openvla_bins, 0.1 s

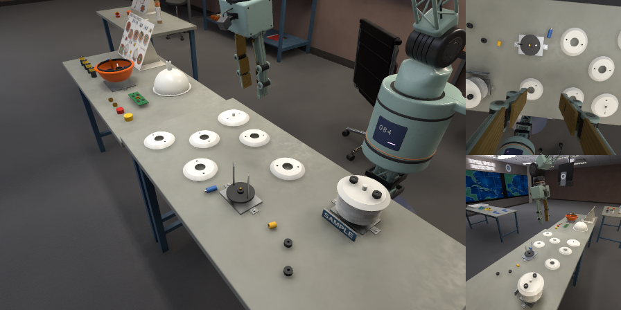R 62 -210 893, 15 73 66, -55 -50 67, 70. Camera 729, -1 -79 -61

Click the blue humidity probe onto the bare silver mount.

113 135 120 131 132 125 52
